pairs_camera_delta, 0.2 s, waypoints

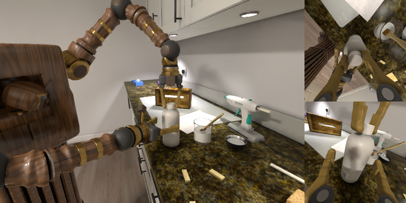R 53 94 612, 70 -11 71, 72 18 -67, 100. L 76 11 610, 4 95 30, 99 -1 -10, 33. Camera 378, -4 -95 -30

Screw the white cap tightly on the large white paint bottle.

R: position x=+1 y=+1 z=+0 rotation rx=-0.2 ry=+0.1 rz=+0.2 | L: position x=-1 y=-5 z=+0 rotation rx=+0.1 ry=+0.0 rz=+0.0 grip=-13
